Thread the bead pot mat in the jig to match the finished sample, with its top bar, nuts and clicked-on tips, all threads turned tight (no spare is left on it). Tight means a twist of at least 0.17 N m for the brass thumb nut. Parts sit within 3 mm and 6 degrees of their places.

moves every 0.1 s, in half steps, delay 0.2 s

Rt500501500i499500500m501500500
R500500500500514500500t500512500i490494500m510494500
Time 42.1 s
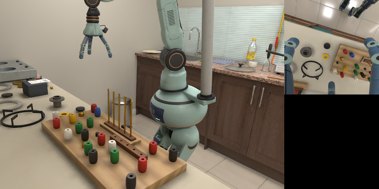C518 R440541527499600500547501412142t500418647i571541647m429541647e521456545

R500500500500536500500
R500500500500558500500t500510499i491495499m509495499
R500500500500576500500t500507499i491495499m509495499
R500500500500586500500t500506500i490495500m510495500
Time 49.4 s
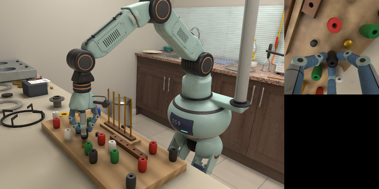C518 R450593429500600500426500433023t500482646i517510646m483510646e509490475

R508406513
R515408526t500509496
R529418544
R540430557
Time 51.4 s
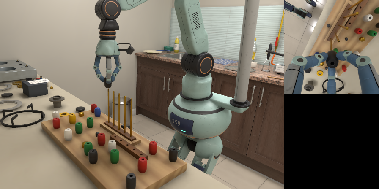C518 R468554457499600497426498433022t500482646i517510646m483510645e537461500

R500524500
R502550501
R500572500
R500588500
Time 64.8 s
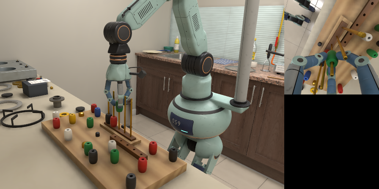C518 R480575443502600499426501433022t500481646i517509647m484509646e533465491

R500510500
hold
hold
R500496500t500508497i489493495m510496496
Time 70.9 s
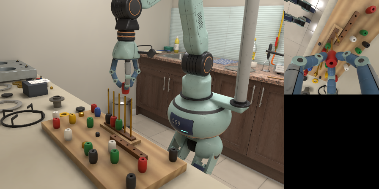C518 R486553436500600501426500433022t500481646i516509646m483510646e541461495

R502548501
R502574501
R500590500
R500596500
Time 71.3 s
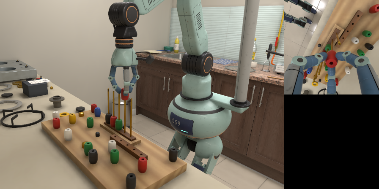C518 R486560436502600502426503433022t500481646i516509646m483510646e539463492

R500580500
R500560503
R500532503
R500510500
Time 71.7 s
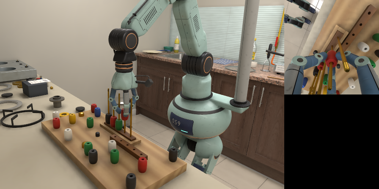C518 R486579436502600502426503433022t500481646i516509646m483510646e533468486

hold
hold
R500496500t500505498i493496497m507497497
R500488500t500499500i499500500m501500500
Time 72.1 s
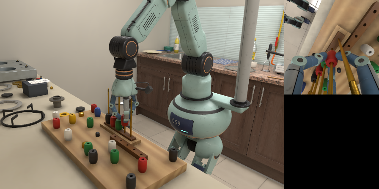C518 R486584436502600502426503433022t500481646i516509646m483510646e531469485

R500462500t500498500i502501500m498501500
R500434500t500496500i503502500m496502500
R500410500t500492500i507504500m493504500
R498398496i507504500
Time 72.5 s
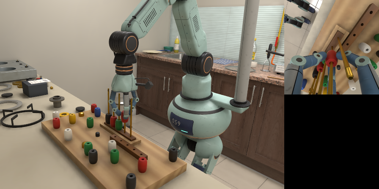C518 R486578436502600502426502433026t500479646i518510647m481511646e533468486

R490406480i505503500m496502500
R480424463m499501500
R470484443
R464540428500500500500
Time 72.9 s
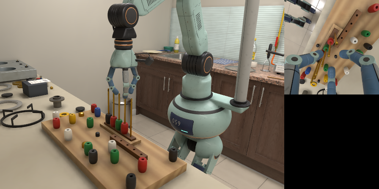C518 R484557433501600501426502433041t500471646i524514647m475514646e538463492

R460568423499500502500
R459572425
R460574426
R460574426498500503500
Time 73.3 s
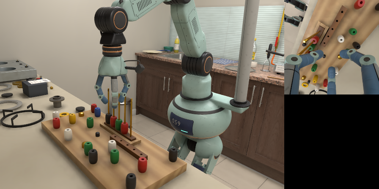C518 R477564418501600502426502433041t500471646i525514647m475514646e530471481

R462576424
R462574430496500502500
R472568447
R484554468
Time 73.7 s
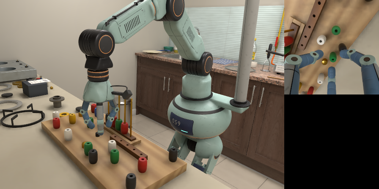C518 R468580402501600501426501433041t500471646i525514647m475514646e521487467

R494532485
R498512496
hold
hold
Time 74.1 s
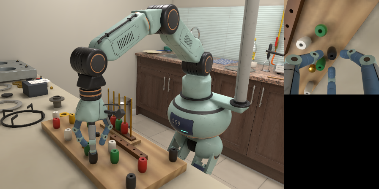C518 R465589396500600500426501433041t500471646i525514647m475514646e516499460

R498518499t500505500i495497500m504498500
R497536500
R497536500t500505500i495497500m504498500
R500522500t500505500i495497500m504498500
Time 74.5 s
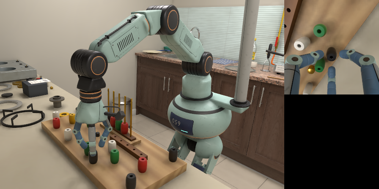C518 R465592396500600500426500433037t500474646i523513647m477514646e516499460

R502512501t500505500i495497500m504498500
Rt500505500i495497500m504497500
R500502500t500505500i495497500m504497500
Rt500502499i496498498m503498499
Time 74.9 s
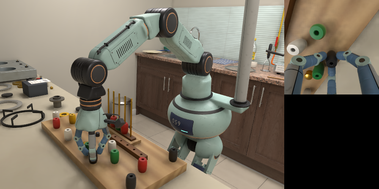C518 R465596396500600500426500433025t500480647i517510647m481511647e515502459

Rt500506497i491495495m508495496
R500498500t500510495i486492492m513492493
R500482500m513492493
R504462505t500510495m513493493
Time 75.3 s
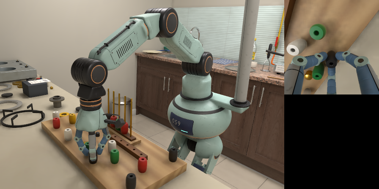C518 R465596396500600500426500433022t500481646i516509647m482510647e515502459

R519442524t500506497i491496496m509495496
R536430542
R544424552t500507497i490495495m509495495
R547424555t500508496i489495494m511494494
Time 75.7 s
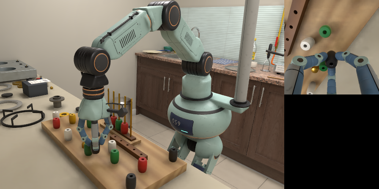C518 R468587399500600500426500433022t500481646i516508647m482510646e517496462

R547424557t500509496i487494494m513493494
R547426557t500510496i487494493m513493494
R547424557
R548424556
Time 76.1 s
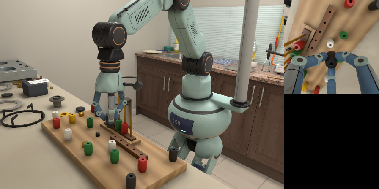C518 R478570412500600499426499433022t500481646i515508646m482510646e526478473

R548426556m513493493
R545434553
R535464541
R521494525
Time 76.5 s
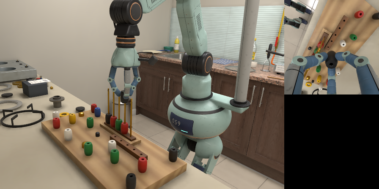C518 R488554424499600499426499433021t500482646i515509646m482510646e538465487

R509506512t500508497i489495495m511494495
Rt500506497i491496496m509495496
hold
hold
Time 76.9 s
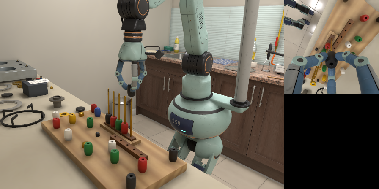C518 R492552429500600500426500433022t500481646i515509646m482510646e543461493

R501506498504500501500
R502512497507500500500
R502510497
R501508498
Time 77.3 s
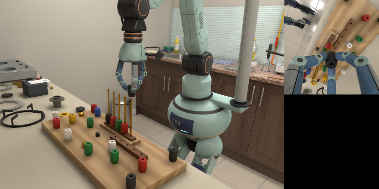C518 R492553429500600502426501433022t500481646i515509646m482510646e542462493

R502512501
R500524503
R500550500
R500572500
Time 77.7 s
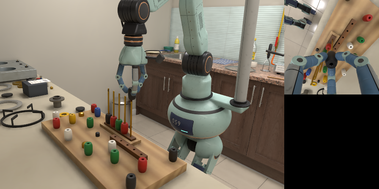C518 R493556429500600503426502433022t500481646i515509646m482510646e541462491

R500588500
R500596500t500507497i490495495m511495495
R500584500t500508497i489494494m513494494
R500560503t500509496i487494493m514493493
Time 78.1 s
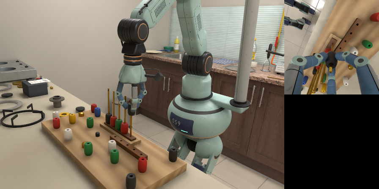C518 R492573429500600503426502433022t500481646i515509646m482510646e538465487

R500532503
R500510500t500506498i491496496m510495496
hold
hold
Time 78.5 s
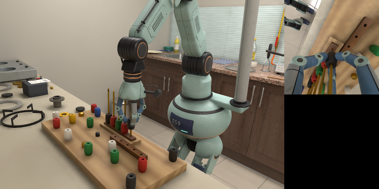C518 R492584429500600503426502433021t500482646i515508646m482511646e534469482

R500496500t500503499i495498498m505497498
R500490500t500500499i499500500m501500500
R500466500t500498500i502501500m498501500
R500442500t500496500i503502500m497502500
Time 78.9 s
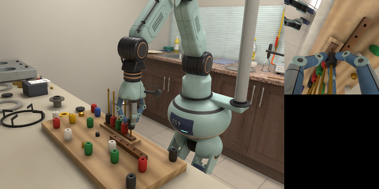C518 R492583429500600503426502433023t500481646i516509646m482511646e534469482

R500422500t500492500i508505499m494504499
R498410496t500493500i508505500m494503500
R490408487500502500500i506504500m497502500
R479420475500506500500
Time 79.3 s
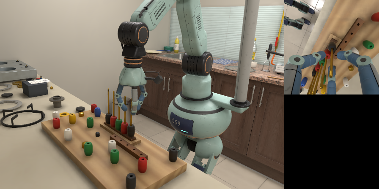C518 R492569429500600503426502433034t500475646i521512646m478513646e538466486

R460456453498514499500
R446498435498518499500
R443532433497520500500
R451550442497518500500
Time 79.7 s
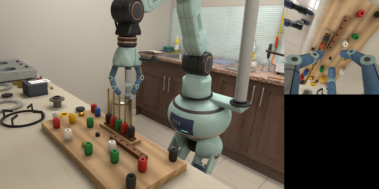C518 R486556422500600502421501439041t500472646i525514646m476515646e538465487

R470572463497510500500
R486590485
R495598496499502502500
R498596499
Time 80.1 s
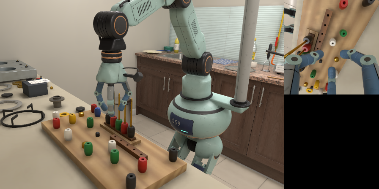C518 R478568411501600501415501447041t500472646i525515646m476515646e528476475

R500576500499500502500
R502554501
R502530501
hold
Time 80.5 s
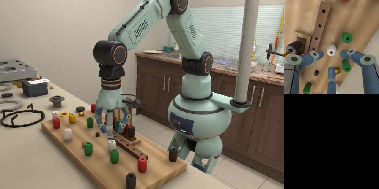C518 R477587410500600501415500447041t500472646i525515646m476515646e524482470

hold
hold
R500520500t500504500i496498500m503498500
R500536500
R498534499t500504500i496498500m503498500
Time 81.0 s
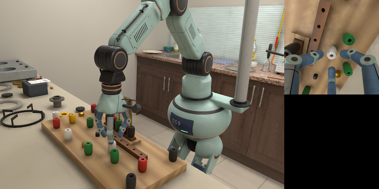C518 R477589411500600500415500447041t500472646i525515646m476515646e523483469

R500524500t500504500i496498500m503498500
R500514500t500504500i496498500m503498500
Rt500504500i496498500m503498500
Rt500504500i496497500m503498500
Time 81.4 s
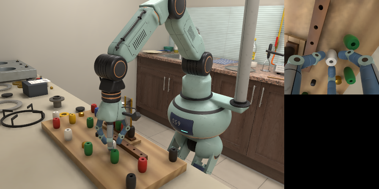C518 R477596410500600500415500447032t500477646i521512646m479513646e522486467

Rt500504500i496497500m503498500
Rt500499500i499499500m500499500
R500498500t500504498i494497497m505497497
R500482500t500508496i489494494m510494495
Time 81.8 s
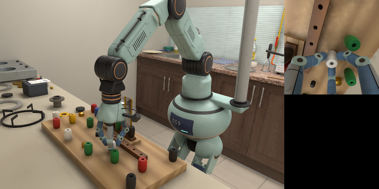C518 R477596410500600500415500447025t500481647i517510647m481511647e522486467

R500462500t500511495i487492493m513493494
R500434500
R500416503
R496408519500498500500
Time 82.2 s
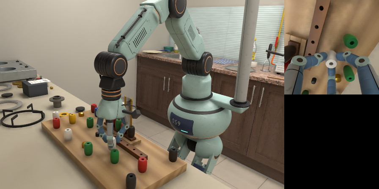C518 R477592410500600500415500447022t500481646i516510646m483510646e523484468

R492414541500496500500
R488428560501494498500i489492494
R484440575501492498500
R484448583500490500500
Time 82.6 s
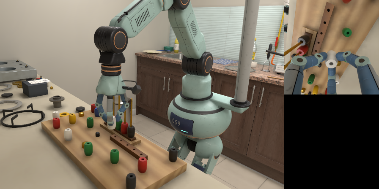C518 R476573415499600500416499446022t500481646i516510646m483510646e527476476

R483448587500490500500
R483450587503490500500
R483452584503490500500m510492495
R481452586501490498500
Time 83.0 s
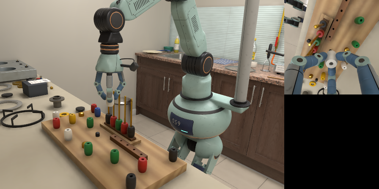C518 R473561433500600499420499440022t500481646i516509646m483510646e532467488

R483458584500490500500
R488484560502492501500
R495510534
R498512513
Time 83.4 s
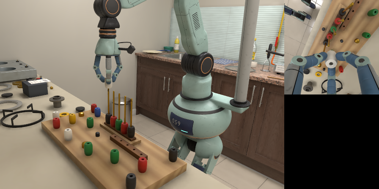C518 R469551451500600499425499434022t500481646i516509646m483510646e537462498

R498504503
hold
hold
R500508500503500500500
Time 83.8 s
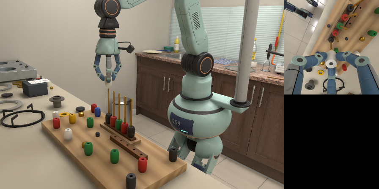C518 R468552456500600500426500433022t500481646i516509646m483510646e537461500

R500516500
R500522500
R500526500
R500546500
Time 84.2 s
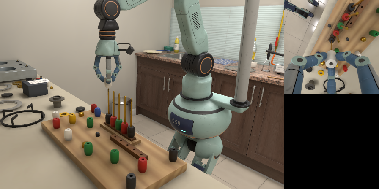C518 R468554456500600501426501433022t500481646i516509646m483510646e536462499

R500568500
R500584500
R502590501
R502574501
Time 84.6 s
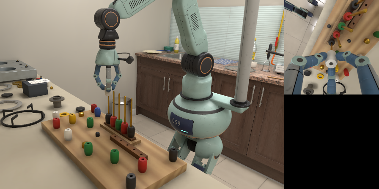C518 R468564456500600501426501433022t500481646i516509646m483510646e533464497

R502554501
R502528501t500511495i490491494
R500508500
hold
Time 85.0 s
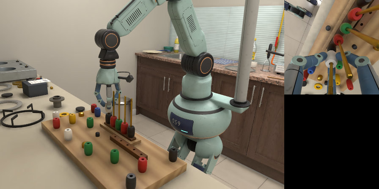C518 R468581456500600501426501433022t500481646i516509646m483510646e527468493

hold
R500496500t500508497i492494496m507494496
R500490500t500503499i497498499m503498499
R500464500t500499500i501501500m499501500
